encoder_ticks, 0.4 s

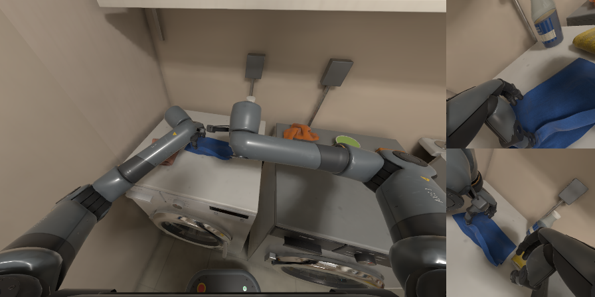R joints 60 49 -61 124 40 -94 85, 540 -47 962, 0 0 -100, 100 -9 0, 32, tips 17 23 123, 26 71 125, 6 71 124, -15 70 121. L joints 42 36 -40 93 34 -70 35, 668 120 867, -1 0 -100, -97 25 1, 69, tips 17 -4 123, 28 -90 124, 6 -87 124, -16 -83 121. Torso joints 609. Base. Head 0 46. Camera 129 0 1365, 70 0 -72, 0 -100 0
2729,2603,1355,3462,2498,977,3017,32,17,23,123,26,71,125,6,71,124,-15,70,121,2521,2457,1589,3111,2440,1249,2441,69,17,-4,123,28,-90,124,6,-87,124,-16,-83,121,609,0,0,2048,2048,2570

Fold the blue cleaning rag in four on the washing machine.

2730,2602,1355,3459,2499,978,3015,32,16,22,123,26,71,125,6,71,124,-15,70,121,2512,2459,1588,3118,2439,1249,2443,81,17,-2,123,28,-93,125,6,-94,125,-17,-87,121,609,0,0,2048,2048,2570
